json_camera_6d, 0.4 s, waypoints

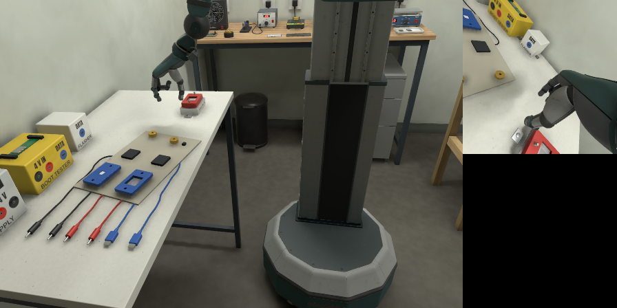R -197 -182 1062, 7 84 53, -100 4 7, 36, tips 15 11 125, 15 81 126, 6 43 75. Base. Camera 1334, -7 -84 -53
{"arm": {"position": [-0.197, -0.182, 1.062], "rotation": [-0.032, 0.537, -0.843, -0.997, 0.043, 0.065], "gripper": 0.036, "thumb": [0.015, 0.011, 0.125], "index": [0.015, 0.081, 0.126], "middle": [0.006, 0.043, 0.075]}, "base": [0.000, 0.000, 0.000]}

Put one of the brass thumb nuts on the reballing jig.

{"arm": {"position": [-0.238, -0.124, 0.989], "rotation": [0.121, 0.526, -0.842, -0.991, 0.118, -0.068], "gripper": 0.025, "thumb": [0.015, 0.019, 0.125], "index": [0.015, 0.074, 0.126], "middle": [0.006, 0.043, 0.074]}, "base": [0.000, 0.000, 0.000]}
